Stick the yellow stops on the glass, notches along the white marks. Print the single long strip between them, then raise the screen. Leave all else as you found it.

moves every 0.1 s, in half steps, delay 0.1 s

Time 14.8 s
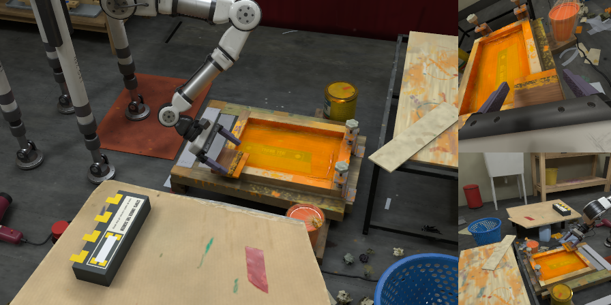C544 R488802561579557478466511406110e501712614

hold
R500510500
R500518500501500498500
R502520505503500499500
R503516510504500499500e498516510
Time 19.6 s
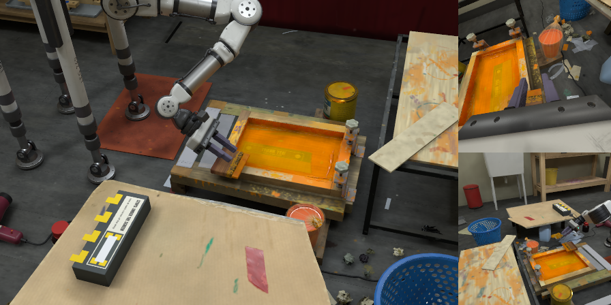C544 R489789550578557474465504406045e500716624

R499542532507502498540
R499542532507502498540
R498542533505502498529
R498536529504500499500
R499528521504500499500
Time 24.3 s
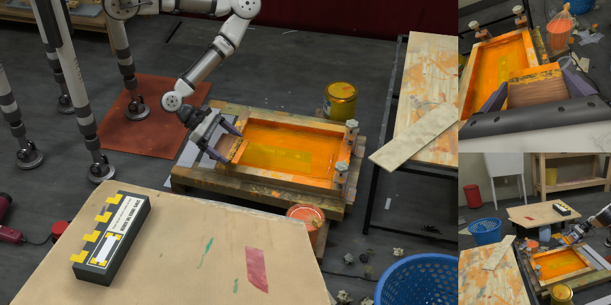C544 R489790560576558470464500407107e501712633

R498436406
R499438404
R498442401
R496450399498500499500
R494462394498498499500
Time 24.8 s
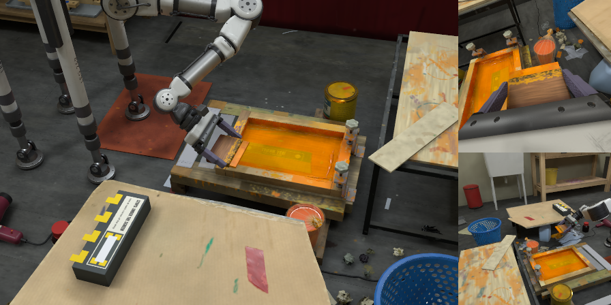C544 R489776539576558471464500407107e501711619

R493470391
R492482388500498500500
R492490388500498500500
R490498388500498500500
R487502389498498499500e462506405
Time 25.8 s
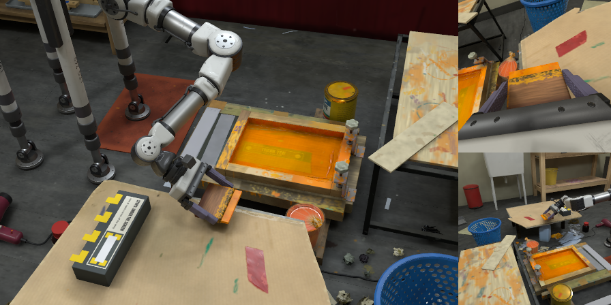C544 R484772482578558475469501405107e483717570

R498536476498500499500
R501538496
R502530501500500500510
hold
R500506500
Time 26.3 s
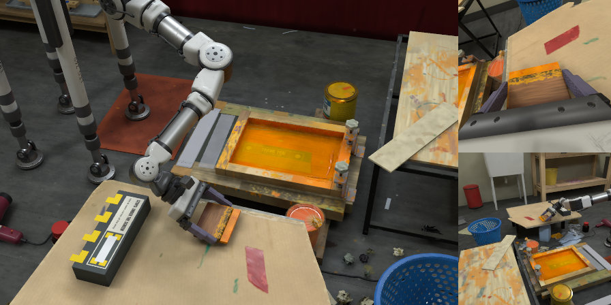C544 R483779477578557475469500405107e480720568

R500500500
hold
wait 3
R500488500
R500472500
R502448505
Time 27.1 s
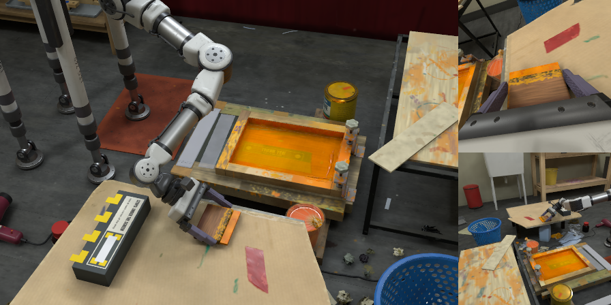C544 R483778477578557475469501405110e480720568

R503436516e521466514
R509440550495496502500e537468539
R512458583490490505491
R501484603481480512500
R485502601470470517486
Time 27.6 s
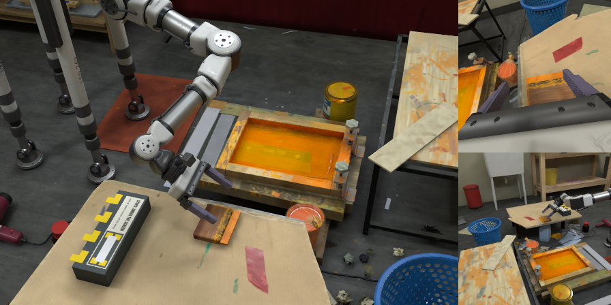C544 R484766486578558475472497404110e487714575

R475514599465466521500
R473516599462464522478
R473516599462464522500e509556576
R471516596464462523495e513528569
R473522597464462523500e517504566
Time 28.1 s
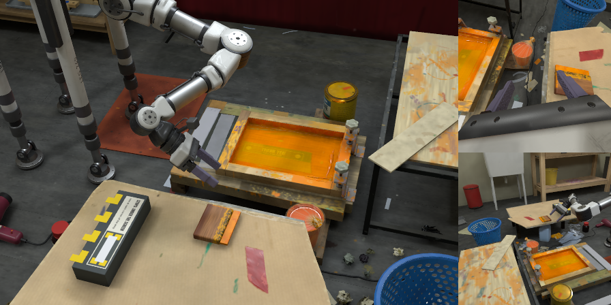C544 R478768514573565478505463407082e493727598

R477530598465462521491e515502569
R483542598465462521500e512508579
R489550596465460519496e510512584
R495560596465460519500e507504587
R499570596465460519495e497510595
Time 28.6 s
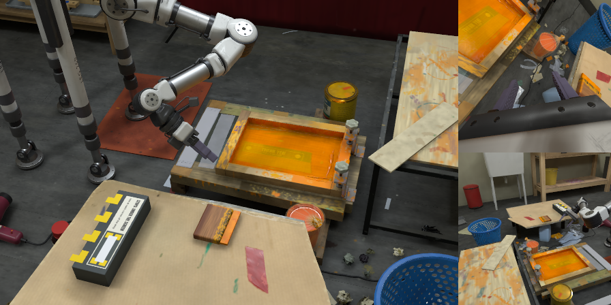C544 R474777538567571480541441430069e497728618

R504576595468460518500e497502595
R505578591468460518491e489506594
R507578587470462517500e489498590
R507580581473466516500e484500584
R510576555481476510500e490498550
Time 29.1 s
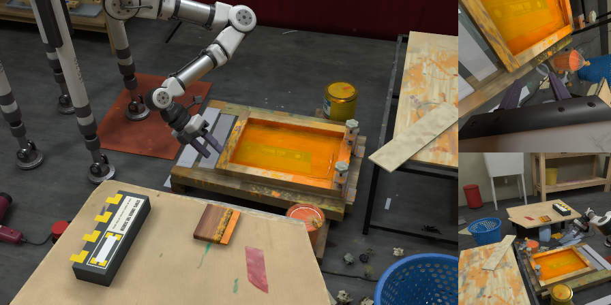C544 R475796561563576481568435466055e494729641

R513572528490486505500e494506517
R512556507e501504496
R509540499499500502500e506496483
R505518498e507490486
hold
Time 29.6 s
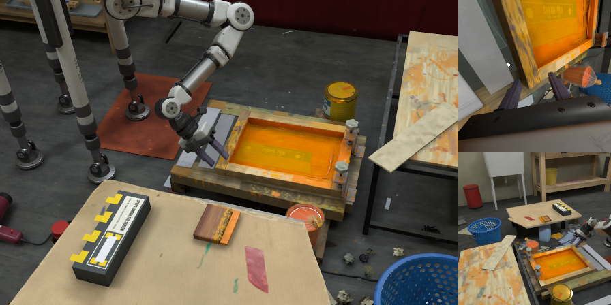C544 R478811566562576480573435477055e495729641

R500500500
hold
hold
R505500498
R512500496
R519500494
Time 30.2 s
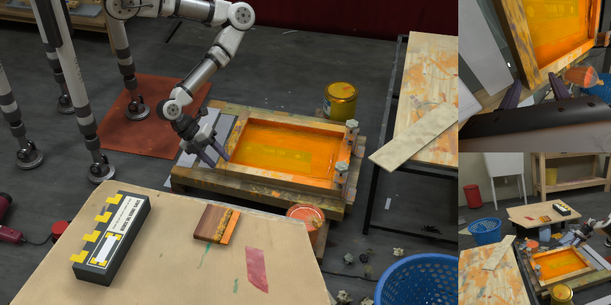C544 R478811566561577480573436477055e495728641

R522502493
R524502494
R528498493
R528492493
R528482493
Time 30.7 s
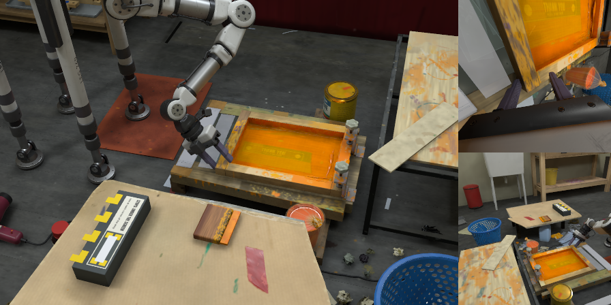C544 R480811565559579481575438476058e495727642

R528466493497500490506
R528456493
R528458493
R528470493
R528482493
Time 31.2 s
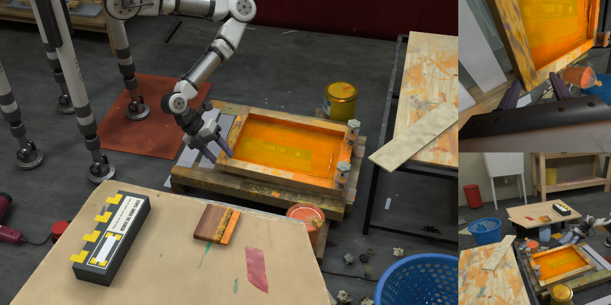C544 R481804565557580482576440476058e496723644

hold
hold
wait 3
R528482493e506484496
R532466493497500490500
R538438490
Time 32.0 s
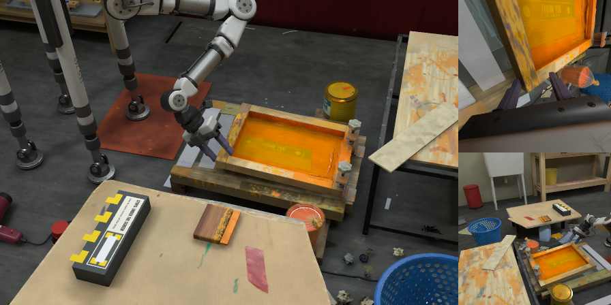C544 R481802565557580482576440476058e497720644

R545418489497500490500
R552398485
R561392484498500489500e508428518
R568390482e506420517
R573394480496500488500e501422520
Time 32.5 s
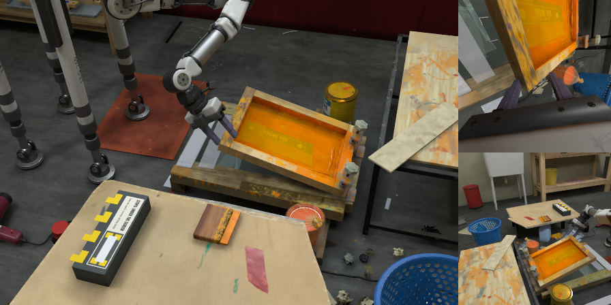C544 R486779563555582483578442475058e498705648

R580398478495500490500
R585402476
R592408474497500490500
R595414473497500490500
R600420470496500492500e493456508
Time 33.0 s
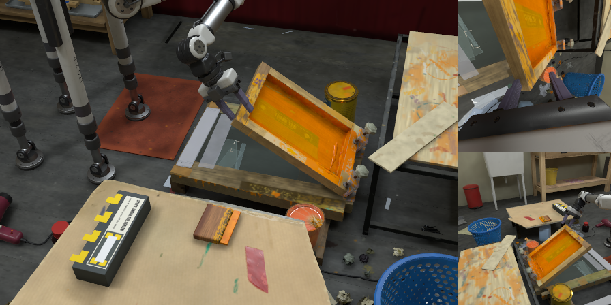C544 R500753559554583484579444475057e497688653

R603426469e494458500
R607432469496498492500
R610440468496498494500
R610448468497498497500
R610454466497500497510e506486472
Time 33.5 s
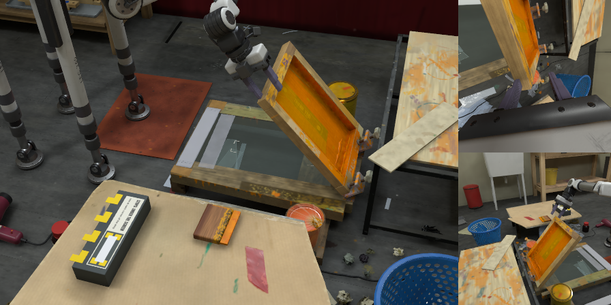C544 R521732552553583484580445475055e496679651

R610462466497500497500
R613466464497500497500
R613472464498498499500
R616478463498498499490e513502445
R616484463499500497500e513504441
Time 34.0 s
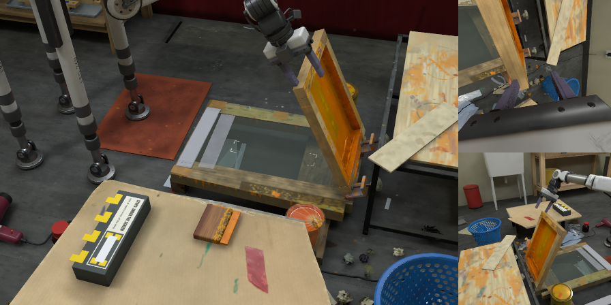C544 R543720545551585484581447474065e498676643

R614490463499500497500e511504434
R610496466498500499500
R604500465
R594506468500498500500
R587508470500498500500
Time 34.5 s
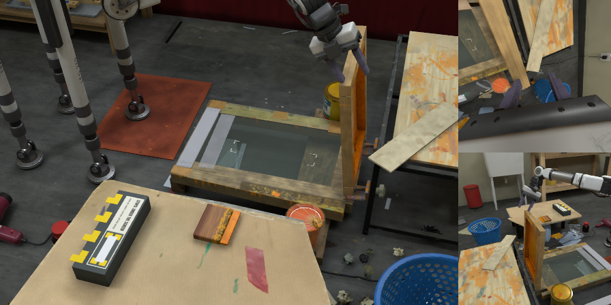C544 R570713537549586484582448474054e500677626

R580512472499500502500
R571514475
R552514479
R538514484
R521512489
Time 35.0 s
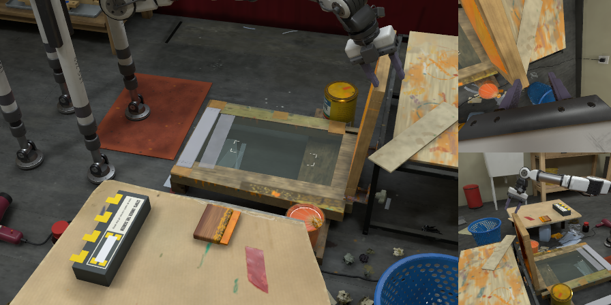C544 R589714532548586485582450474054e499680602

hold
hold
hold
R498498495
R492484497
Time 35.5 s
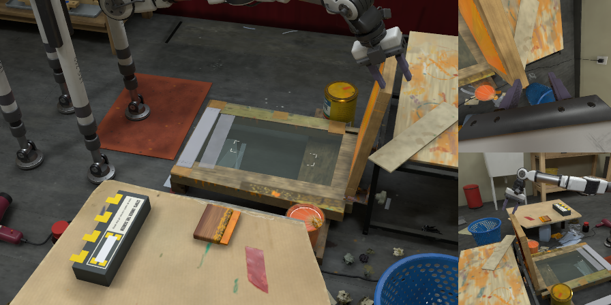C544 R591714531549586485582449474054e498681601

R469470504e505474534
R443466516499498502500
R413484517499494504500
R390504511498488506500
R380522497497480508500e502486558
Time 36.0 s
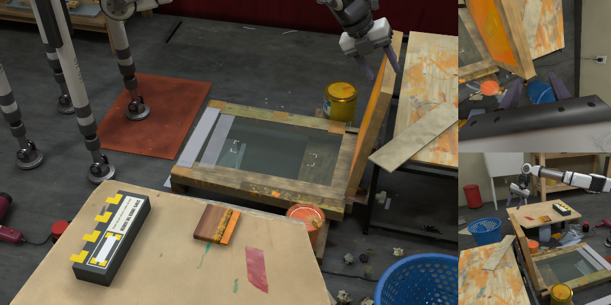C544 R578709533548587485583450476055e500676616

R381530482496472511500
R382536474495468515500
R382540474495466515500
R382540472496466516500e499502485
R382538472495468515500
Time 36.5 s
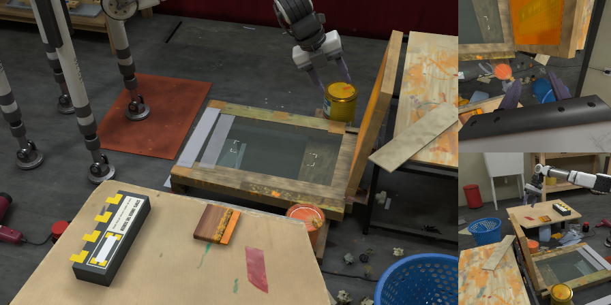C544 R549716529542590493590457500055e500675619

R382536472495468513500
R381538471495468513500
R383538470495468513500e500514464
R383538470495468515500e499514461
R384536473495466515500e497510461
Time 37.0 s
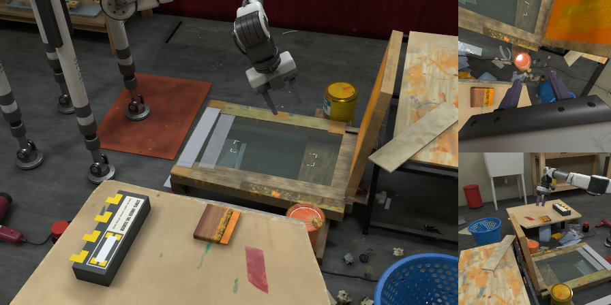C544 R520725522533594499591468527055e500678611

R382536472495466515500
R384536473495468513500
R383538470495468513500
R385536471495468513500e491522448
R383536470495468513500e488520445
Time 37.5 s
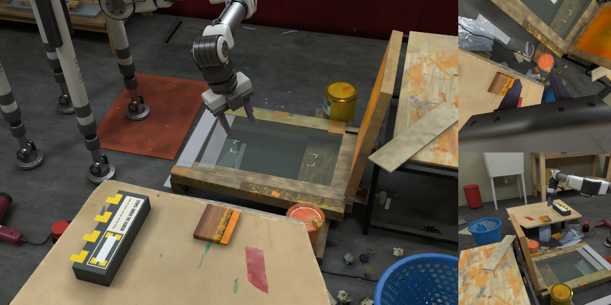C544 R490735515522598503582480554055e498683599

R385534471495468513500e487520448
R383536470495468515500e486530446
R385536471493466514500e483530447
R384534468493466512500
R384536468495468513500
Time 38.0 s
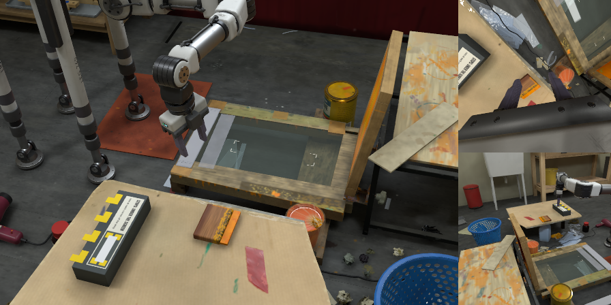C544 R464742508511599503567490573055e495688589

R386536469495470513500
R386540469494470511500e470528442
R388542468495472507503e462524435
R390544469498476506500e453522430
R395546468499478504500
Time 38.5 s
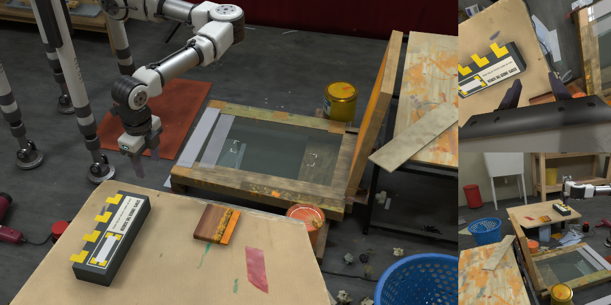C544 R432753500501600501544499590055e485697570

R401544468499480502500
R412540472497484501500
R435530481497488501500
R460520488
R481508493500496500500
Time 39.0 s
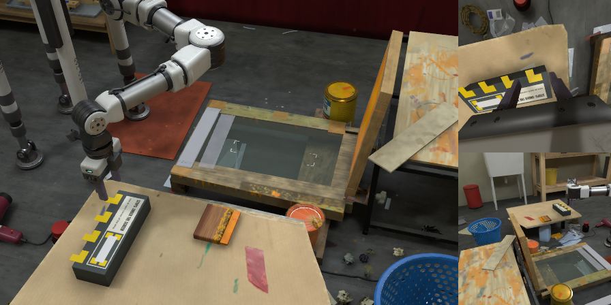C544 R411763494500600500531500595058e474703557

hold
hold
hold
R503508499500500500490e500496500
R503516497500500500476
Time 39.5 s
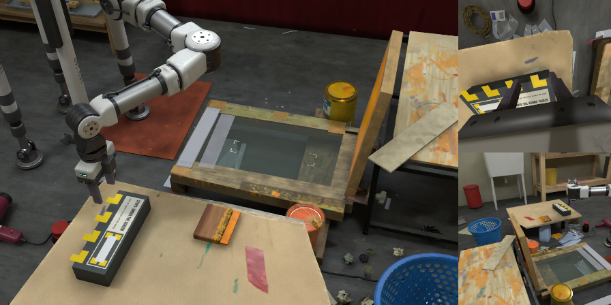C544 R409764493500600500530500595058e474703557

R506522496
R503528497500498500466
R503526499
R503520499
hold
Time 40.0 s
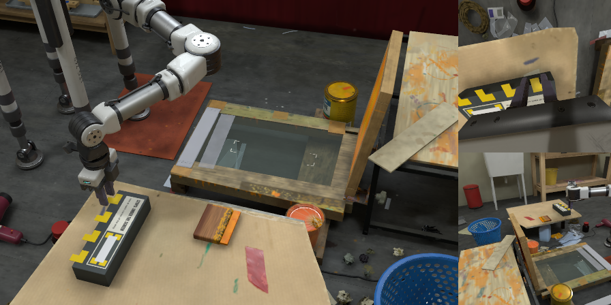C544 R410770492500600500529500596024e473705557

R500504500
hold
R500500500500500500476
hold
hold
hold
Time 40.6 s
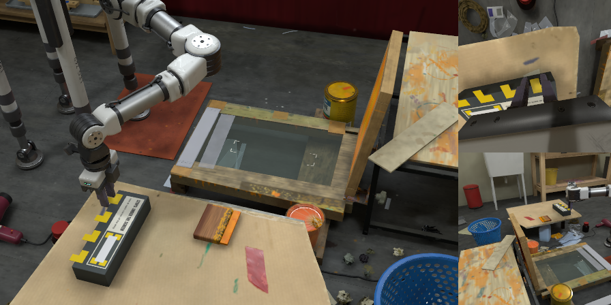C544 R410770492500600500529500596024e473706557

hold
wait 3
R500488500
R501474503
R514456514
R530452528e530474528
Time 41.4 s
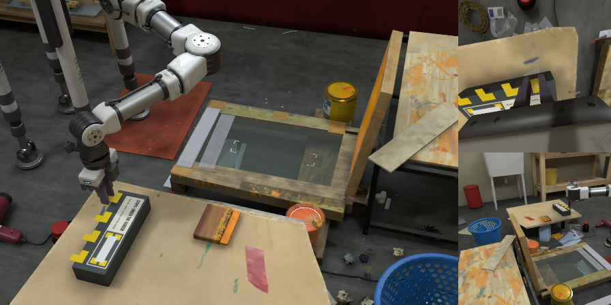C544 R410768492500600500529500596017e474705557

R554466551e551474553
R572484571500502500500
R588500581
R590502580
R592512574e557502601
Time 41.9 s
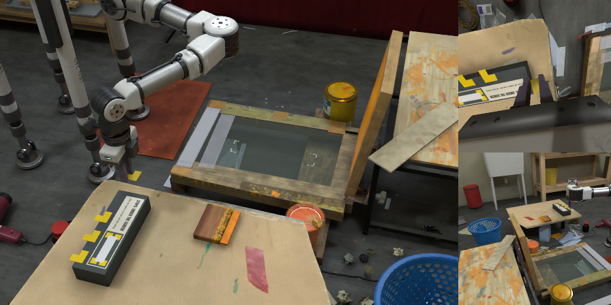C544 R425761506500600499530501596017e487701572

R594518568e547500600
R598524563e540506602
R600532558e533508601
R600538551
R602540548
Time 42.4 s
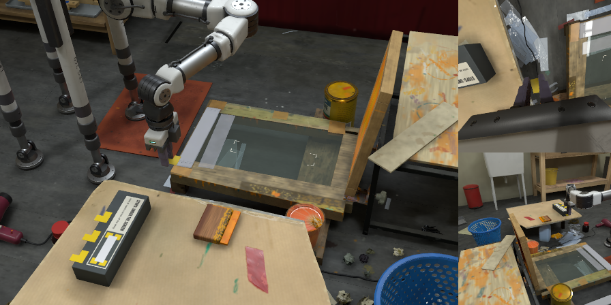C544 R449766522500600499530501596017e499703598

R603542546
R603542546e507508579
R603540546
R600540547
R603542546
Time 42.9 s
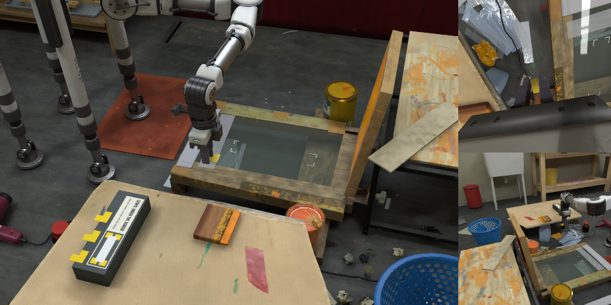C544 R474776534500600500530500595017e502706620

R603542546e495510554
R603542546e495506549
R601542545
R600542547
R602542548
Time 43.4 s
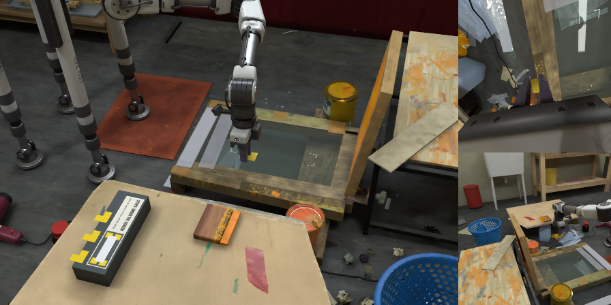C544 R500787545500600500530500596017e501709634

R603540546e494512521
R601542545e496512511
R603540546e497510508
R603542546
R601540545
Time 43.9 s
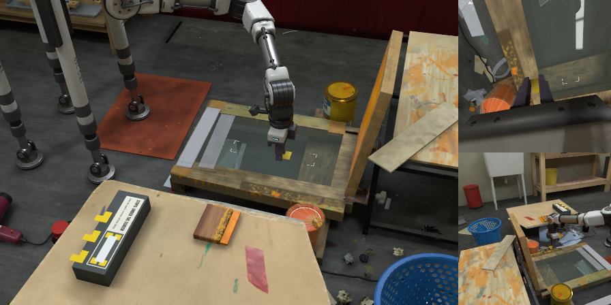C544 R528799558500600500530500595017e499714640

R593544542
R571554532
R543564518e497532473
R517558506
R504540499
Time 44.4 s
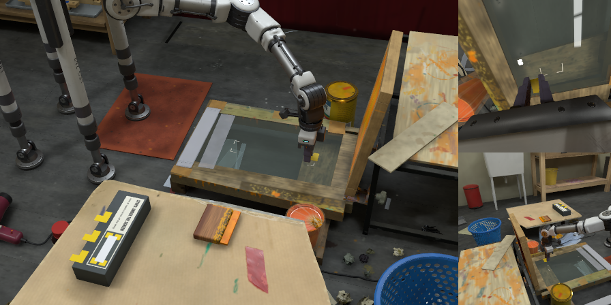C544 R546812566500600500530500596017e498721635

R500522500
hold
hold
hold
R499508502
R499514504
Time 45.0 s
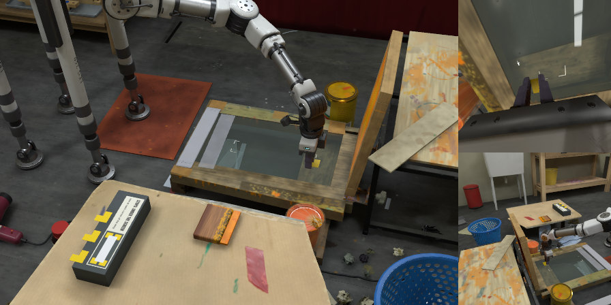C544 R546816566500600500530500596017e498723635

R499520504
R501516503500500500510
R500512500502500501506
hold
R500500500500500500500
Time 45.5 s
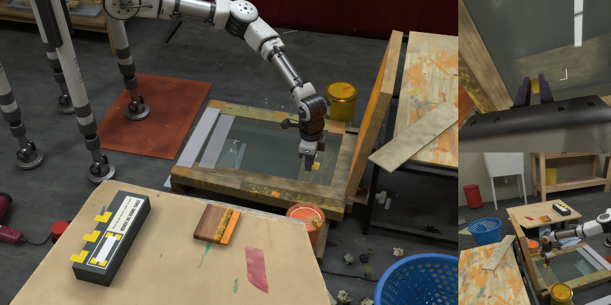C544 R546820567500600500530500596017e497725634

hold
hold
hold
hold
R500492500
R503486499500500500496
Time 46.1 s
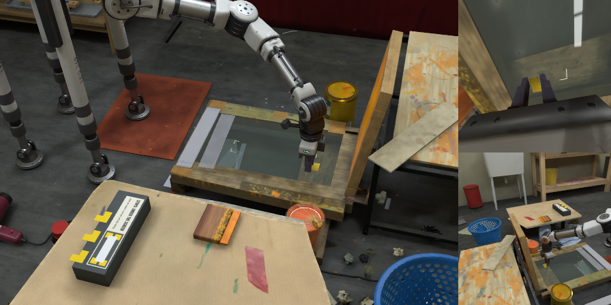C544 R546820567500600500530500596023e497725634

R515486499
R525494501
R529502502
R523510502
R513514500
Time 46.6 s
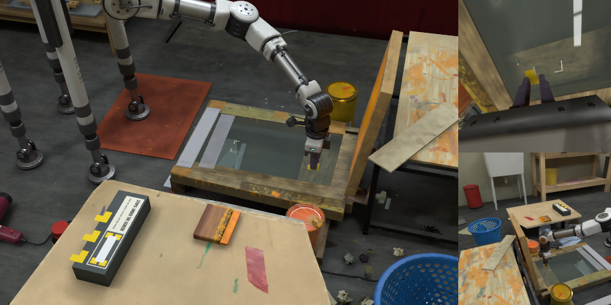C544 R551818567500600500530500596019e497725632

R504516499
hold
hold
R500494500e503490503
R496480499e505484510
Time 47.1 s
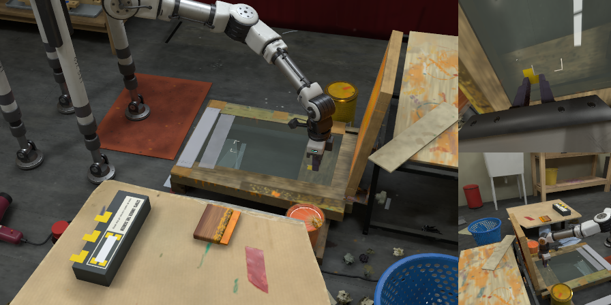C544 R552819567500600500530500595019e497725630

R481458493e507472522
R459444483500500500505e505468532
R432442471e505464532
R412450462500500500510e502472529
R401454456e504472518
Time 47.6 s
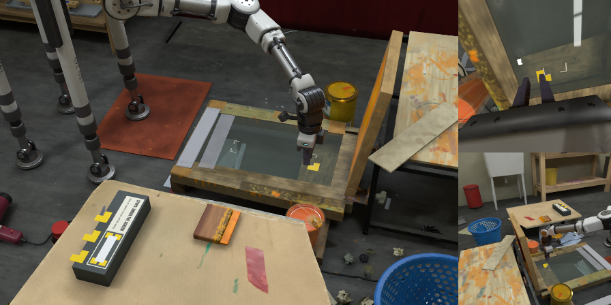C544 R540807562501600500530500596029e499718637

R399456457e505474508
R399456457
R399456455501500503505
R399456455
R399456455499500502505e506484477
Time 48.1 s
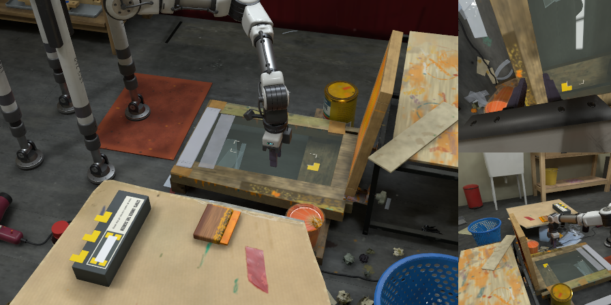C544 R514796551500600501530499596034e500713637

R401456457e507478475
R401456457500500500505
R401456456
R401456456
R401454456e505488446
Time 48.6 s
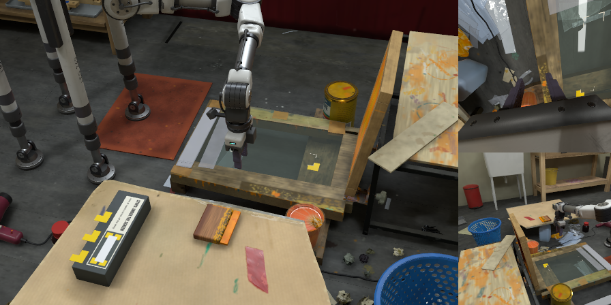C544 R492786541501600500529500596044e501709630

R399456457499500502504e503486439
R399456455e501488434
R401456457500502500505e498488429
R401456456e495486421
R401456456e490488417
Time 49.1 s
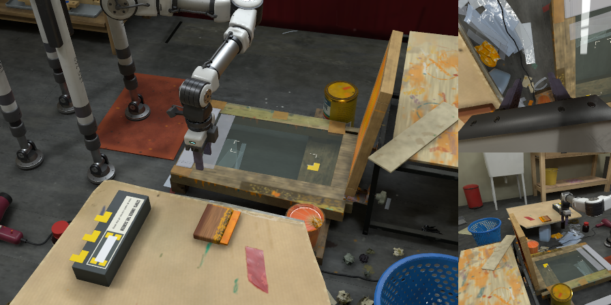C544 R464773529501600500530500595053e501705611

R401458451e485486412
R402462447e477488404
R404468442e470492400
R406470436499500502505e461490396
R409482429e455492396
